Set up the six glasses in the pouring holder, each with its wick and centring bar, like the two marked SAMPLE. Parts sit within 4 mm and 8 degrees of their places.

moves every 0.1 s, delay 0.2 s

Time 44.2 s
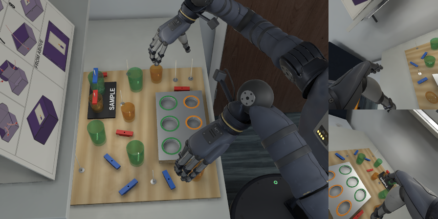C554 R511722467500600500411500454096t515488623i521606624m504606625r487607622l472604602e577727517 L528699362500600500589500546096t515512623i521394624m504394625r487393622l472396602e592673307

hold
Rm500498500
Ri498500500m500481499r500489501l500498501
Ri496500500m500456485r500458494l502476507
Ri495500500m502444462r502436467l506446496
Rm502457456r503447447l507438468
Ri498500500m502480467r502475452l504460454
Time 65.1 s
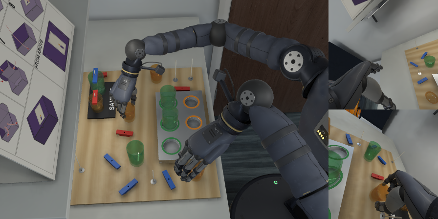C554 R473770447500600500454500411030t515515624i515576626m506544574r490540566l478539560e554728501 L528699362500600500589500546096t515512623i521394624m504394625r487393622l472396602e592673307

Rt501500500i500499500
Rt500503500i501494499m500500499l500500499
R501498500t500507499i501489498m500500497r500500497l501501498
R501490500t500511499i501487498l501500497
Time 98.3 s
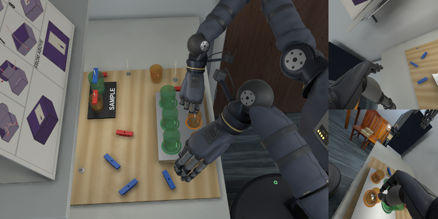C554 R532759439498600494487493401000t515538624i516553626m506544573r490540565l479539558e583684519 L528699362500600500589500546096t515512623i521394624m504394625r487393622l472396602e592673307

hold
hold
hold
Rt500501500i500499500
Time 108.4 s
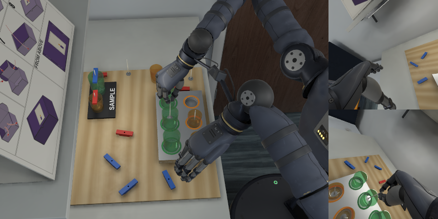C554 R510745437496600497415495447000t515538624i516554626m507544572r490540565l478539558e577688518 L528699362500600500589500546096t515512623i521394624m504394625r487393622l472396602e592673307

R500512500500500501500
R501508500
R501504500
hold
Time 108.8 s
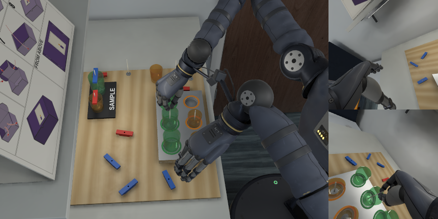C554 R510753437495600497416494447000t515538624i516554626m507544572r490540565l478539558e576689518 L528699362500600500589500546096t515512623i521394624m504394625r487393622l472396602e592673307

hold
Ri500499500
Rt499500500i500501500
Rt500498500i500502500
Rt500497500i500503500
Rt500495500i499504500
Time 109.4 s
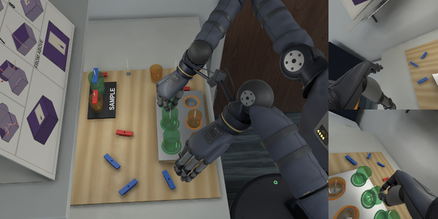C554 R510754438495600497416494447000t514538624i516555626m507544572r490540565l478539558e576689518 L528699362500600500589500546096t515512623i521394624m504394625r487393622l472396602e592673307

Rt500494500i499507500m500500501
Rr500500501l500500501
Rt501498500m500500502
hold
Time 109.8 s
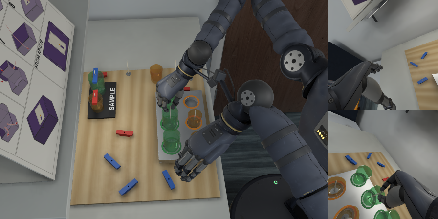C554 R510754438495600497416494447005t514532624i516560626m507544573r490540565l478539559e576689518 L528699362500600500589500546096t515512623i521394624m504394625r487393622l472396602e592673307

hold
R500495500
R499486500
R493475505500501500500
R484468514500503499500
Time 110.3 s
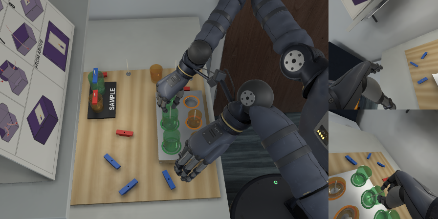C554 R510752438495600497416495447007t515532624i515562626m507544574r490540566l478539559e576688518 L528699362500600500589500546096t515512623i521394624m504394625r487393622l472396602e592673307

R474469523500505499500
R465478530500507499500
R460488535501509499500
R458496536501509499500
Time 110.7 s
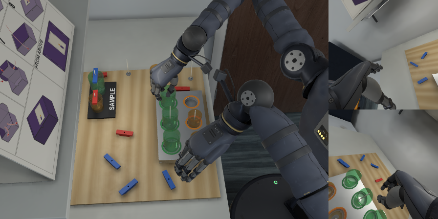C554 R501740445496600497413495452007t515532624i515562626m507544574r490540566l478539559e577688518 L528699361500600500589500546096t515512623i521394624m504394625r487393622l472396602e592673307

R458501536501509500500
R458504536500509500500
R458505537501508500500
R458507537501508500500
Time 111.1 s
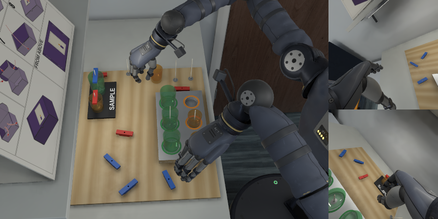C554 R483738460497600498407497464007t515532624i515562626m507544574r490540566l478539559e571694517 L528699362500600500589500546096t515512623i521394624m504394625r487393622l472396602e592673307

R458509536501509500500
R458510536501509500500
R459513535501509500500
R460518534501509499500e472526474
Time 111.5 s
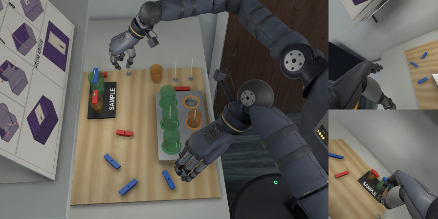C554 R465742476498600499403498475007t515532624i515562626m507544574r490540566l478539559e561709511 L528699362500600500589500546096t515512623i521394624m504394625r487393622l472396602e592673307

R462524532501508499500
R465529529501507500500
R471537524502506501500
R479542518502504501500
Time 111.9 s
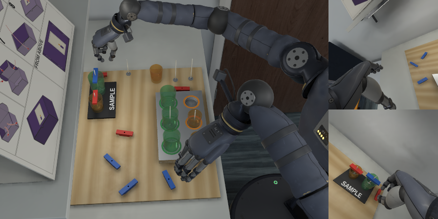C554 R448751491501600498401500487007t515532624i515562626m507544574r490540566l478539559e548719499 L528699362500600500589500546096t515512623i521394624m504394625r487393622l472396602e592673307

R487539511501503501500
R494529505501502501500
R499517501
R500506500
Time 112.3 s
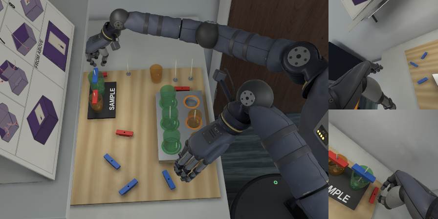C554 R441767497501600499400501493007t515532624i515562626m507544574r490540566l478539559e543723491 L528700362500600500589500546096t515512623i521394624m504394625r487393622l472396602e592673307

R500500500
hold
hold
R500502500t500492500i500508500
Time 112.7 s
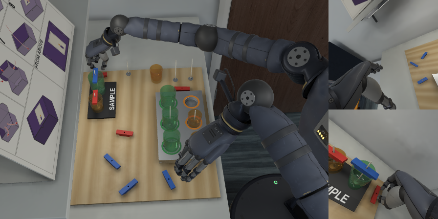C554 R441770498500600500400500493007t515532624i515562626m507544574r490540566l478539559e543724491 L528699362500600500589500546096t515512623i521394624m504394625r487393622l472396602e592673307

R500505499t500484500i500516500
R499508499t500476500i500523500
R499510499t500476500i500524500
R500511499t500483500
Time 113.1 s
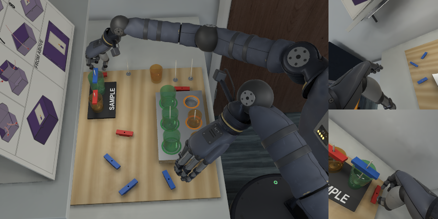C554 R440772497500600500400500493022t515522624i515572626m507544574r490540566l478539559e543725490 L528699362500600500589500546096t515512623i521394624m504394625r487393622l472396602e592673307

R500512499501499500500
R500510499
R500508499
R500506500
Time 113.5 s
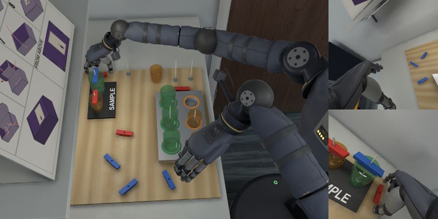C554 R440777497500600501400500492052t515501625i515592626m507544574r490540566l478539559e542727489 L528699362500600500589500546096t515512623i521394624m504394625r487393622l472396602e592673307

R500504500
hold
hold
hold
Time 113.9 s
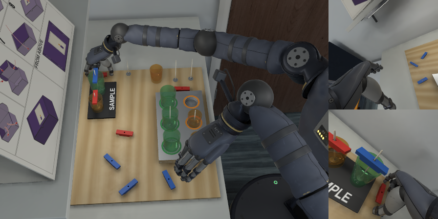C554 R440779497500600501400500492053t515501625i515593626m507544574r490540566l478539559e542727488 L528699362500600500589500546096t515512623i521394624m504394625r487393622l472396602e592673307

Rt500508500i500493500
Rt500511500i500489500
Rt500511500
Rt500501500i500501500
Rt500503500i500497500m500499499r500500499l501500499
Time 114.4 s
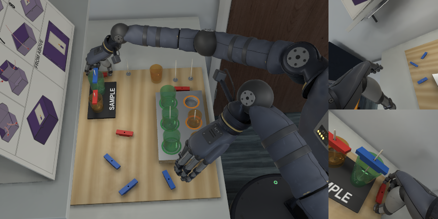C554 R440779497500600501400500492039t515510625i515583626m507544574r490540566l478539559e542727488 L528699362500600500589500546096t515512623i521394624m504394625r487393622l472396602e592673307

Rt500507499i500492499m500500497r500500497l501500497
R500495500
R500487500500498500500t500509499i500492499m500500497r500500497
R501474499500496500500t501510500i501491500m500500497r500500497l501501498
R503462498500494500500m500500497l501501498
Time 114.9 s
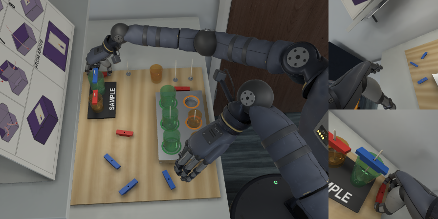C554 R440778497500600501400500492037t515511624i515582625m507544572r490540563l479539557e542726488 L528699362500600500589500546096t515512623i521394624m504394625r487393622l472396602e592673307

R507454497500492500500m500500497r500500497l501501498
R511450494499489500500t500509499m500500497r500500497l500500498
R516451490500487500500
R522455485500485500500m500500497r500501497l500500498
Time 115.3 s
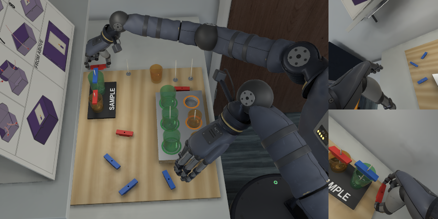C554 R442761496500600501402500482036t515512625i515582626m507544568r491540560l479540554e544721493 L528699361500600500589500546096t515512623i521394624m504394625r487393622l472396602e592673307

R528463482500483500500e516487522
R532471480499482500500m500500497e520489523
R536480477499482499500m500501498r499501499l500501499e523490523
R539487475500481499500
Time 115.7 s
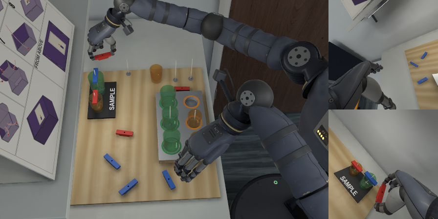C554 R452743489499600501409500459036t515512624i515582626m507544565r491541557l479540552e551716502 L528699362500600500589500546096t515512623i521394624m504394625r487393622l472396602e592673307

R540493474500481499500
R542498473499482499500r500502499l500501499
R543502471499482499500
R544504471499482500500
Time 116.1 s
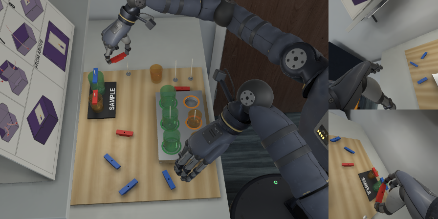C554 R469738479499600502423500436037t515512624i515582626m507545563r490542556l479541551e563707512 L528700362500600500589500546096t515512623i521394624m504394625r487393622l472396602e592673307

R544506471499482500500
R544507471499482499500
R544506471499482499500
R544506472499482499500
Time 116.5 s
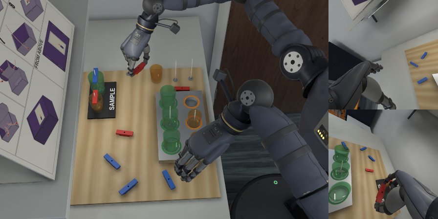C554 R488740467499600502443501418037t515512624i515582626m507545563r490543556l478542551e574689517 L528699361500600500589500546096t515512623i521394624m504394625r487393622l472396602e592673307

R543507472499482499500
R543507472499482499500
R543508472499482500500
R543509472499482500500
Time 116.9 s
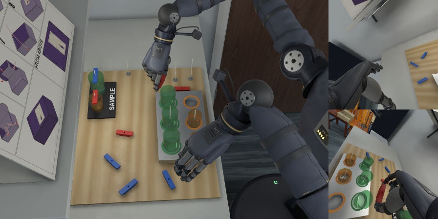C554 R507743454499600501468501405037t515512624i515582626m507545563r490543556l478542551e579685518 L528699362500600500589500546096t515512623i521394624m504394625r487393622l472396602e592673307

R540510473500482499500
R537512476500483499500
R529513481499486500500
R518514488499491500500
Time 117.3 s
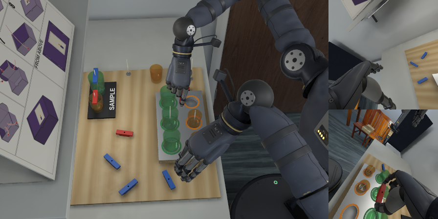C554 R525747443499600501494501400037t515512624i515582626m507545563r490543556l478542551e581685519 L528699362500600500589500546096t515512623i521394624m504394625r487393622l472396602e592673307

R509511494500495499500
hold
hold
hold
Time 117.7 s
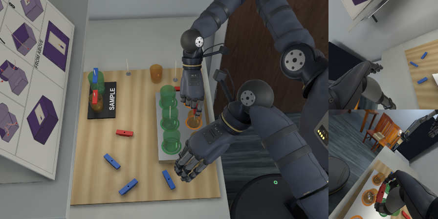C554 R532752438500600500506500400037t515512624i515582626m507545563r490543556l478542551e579686519 L528699362500600500589500546096t515512623i521394624m504394625r487393622l472396602e592673307

hold
R501505501500500501500
R501511502499501502500
R501515501
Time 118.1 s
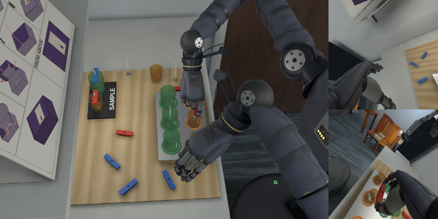C554 R532753438499600500506500400037t515512624i515582626m507545563r490543556l478542551e579686519 L528699362500600500589500546096t515512623i521394624m504394625r487393622l472396602e592673307

R501515500
R500515500
R500514501
R500510500
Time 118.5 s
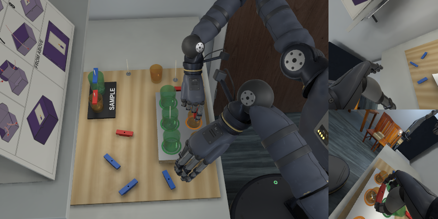C554 R532759439498600499506499400037t515512624i515582626m507545563r490543556l478542551e579687519 L528699362500600500589500546096t515512623i521394624m504394625r487393622l472396602e592673307

R501507500
hold
R500501500
hold
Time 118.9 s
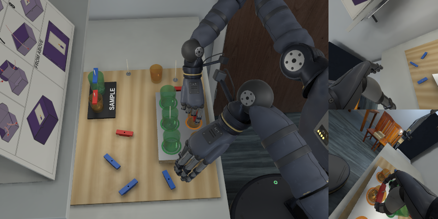C554 R532763439498600499506499400037t515512624i515582626m507545563r490543556l478542551e578688518 L528699362500600500589500546096t515512623i521394624m504394625r487393622l472396602e592673307

hold
R500499500t501507500i500493500
Rt500502500i500498500
Rt500499500i500501500
R500498500t500498500i500502500
R496493500t500497500i500503500
R491486499t500497500i500503500
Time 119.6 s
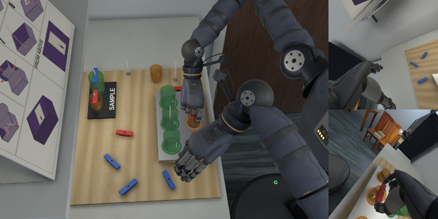C554 R532762439498600499506499400039t515510624i515584626m507545563r490543556l478542551e578687518 L528699362500600500589500546096t515512623i521394624m504394625r487393622l472396602e592673307

R482479499500502500500t500497500i500502500m500500501r500499501l500500501
R473473499500503500500m500499505r500498504l500498504
R466470498500503499500m500498507l501497504
R463470498501504499500m500498508r500498506l500499504
